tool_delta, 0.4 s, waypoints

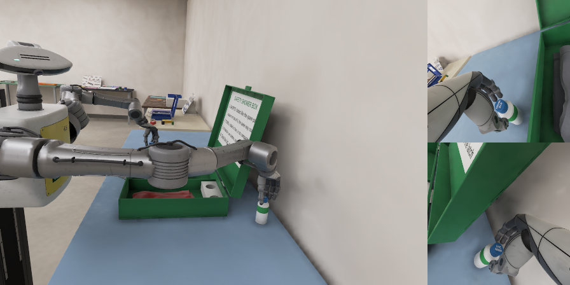R 235 451 895, 0 100 0, 57 0 82, 46, tips 13 20 134, 25 81 135, 7 82 135, -12 83 132. L -356 450 1523, 0 100 -1, -57 -1 -82, 46, tips 14 -20 134, 25 -82 136, 6 -82 135, -11 -83 132. Base. Camera 557, 2 26 96, 100 -8 0

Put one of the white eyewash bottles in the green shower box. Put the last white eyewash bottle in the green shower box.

R500500500500500500487t501507500i500494500m500492500r500491500 L500500500500500500487t501494500i500508500m500508500r500509500 B500500500
